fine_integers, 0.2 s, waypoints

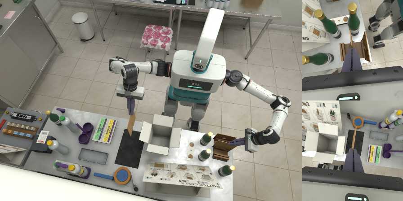R 444 -336 428, 34 0 -94, -1 -100 0, 2. L 428 282 162, -3 -45 -89, -100 6 0, 2. Base. Camera 828 -133 1315, -47 -11 -88, -19 98 -2
44406,-33589,42844,30927,-109,5469,191,42832,28186,16221,18941,-20189,4472,192,0,0,0

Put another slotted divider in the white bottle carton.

44341,-33621,42824,30927,-110,5473,0,44757,23464,26221,18945,-20186,4472,0,0,0,-6
